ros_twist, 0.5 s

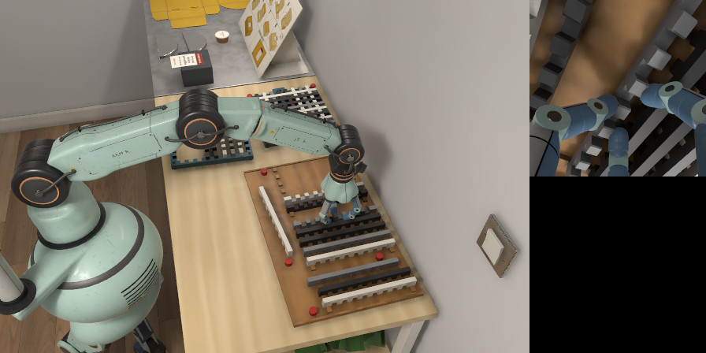R -557 -433 36, 0 0 -100, -73 69 0, 28, tips 0 -9 147, 25 15 147, -25 15 147. Base. Camera -852 399 1073, 37 -59 -72, -85 -53 0

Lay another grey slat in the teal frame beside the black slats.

twist: {linear: {x: 0.002, y: 0.000, z: 0.029}, angular: {x: 0.00, y: 0.00, z: 0.00}}
gripper: {position: 0.013}
thumb: {thumb_x: 0.000, thumb_y: 0.000, thumb_z: 0.000}
index: {index_x: -0.001, index_y: -0.002, index_z: -0.001}
middle: {middle_x: 0.000, middle_y: 0.000, middle_z: 0.000}
cmd_vel: {linear: {x: 0.000, y: 0.000}, angular: {z: 0.000}}
